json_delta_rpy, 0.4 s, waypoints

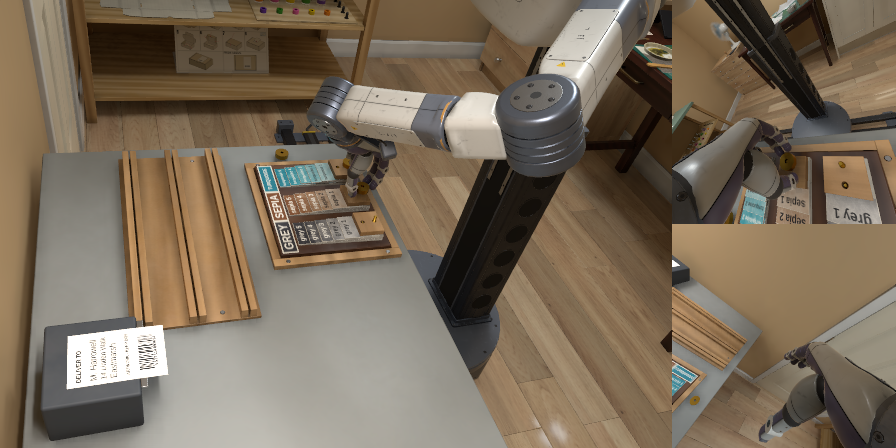R 520 -115 358, 0 0 -100, 100 0 0, 96, tips 15 -12 123, 21 106 124, 4 106 125, -13 107 122, -28 104 102. L 382 158 48, 0 0 -100, 88 48 0, 31, tips 15 -23 125, 24 -70 125, 7 -70 125, -10 -39 65, -22 -40 59. Camera 799 936 731, -33 -67 -67, -94 29 17

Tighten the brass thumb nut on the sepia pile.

{"right": {"position": {"x": -0.1, "y": -0.3, "z": -0.1}}, "left": {"position": {"x": -1.1, "y": 0.7, "z": 0.1}, "rotation": {"roll": -0.3, "pitch": -0.2, "yaw": 49.9}, "thumb": {"thumb_x": -0.3, "thumb_y": 0.5, "thumb_z": 0.0}, "index": {"index_x": 0.0, "index_y": 0.1, "index_z": 0.0}, "middle": {"middle_x": 0.0, "middle_y": -0.2, "middle_z": 0.0}, "ring": {"ring_x": 0.0, "ring_y": -1.0, "ring_z": 0.9}, "little": {"little_x": 0.2, "little_y": 0.0, "little_z": 0.3}}}
